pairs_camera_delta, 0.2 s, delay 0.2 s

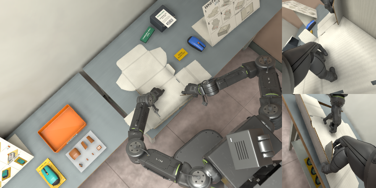R 281 6 1526, 11 28 95, -95 -25 19, 28, tips 13 11 100, 13 66 100, 5 37 58, -8 34 52, -17 34 47. L 104 21 1589, 7 26 96, -65 74 -16, 25, tips 14 -13 90, 13 -66 91, 5 -37 63, -8 -34 56, -18 -33 50. Base. Camera 1540, -7 -27 -96

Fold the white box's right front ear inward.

R: position x=-5 y=+7 z=+2 rotation rx=-1.3 ry=-4.4 rz=-14.3 grip=-2 thumb thumb_x=+0 thumb_y=+2 thumb_z=+0 index index_x=+0 index_y=-1 index_z=+0 middle middle_x=+0 middle_y=+0 middle_z=-4 ring ring_x=+0 ring_y=+0 ring_z=-3 little little_x=+0 little_y=+0 little_z=-3 | L: position x=+1 y=+3 z=+9 rotation rx=-0.7 ry=-0.3 rz=+0.0 grip=+9 thumb thumb_x=+3 thumb_y=+3 thumb_z=+1 index index_x=-2 index_y=-13 index_z=+3 middle middle_x=-1 middle_y=+0 middle_z=+0 ring ring_x=-1 ring_y=+0 ring_z=+0 little little_x=+0 little_y=+0 little_z=+0 | base forward=+0 left=+0 turn_left=+0.0
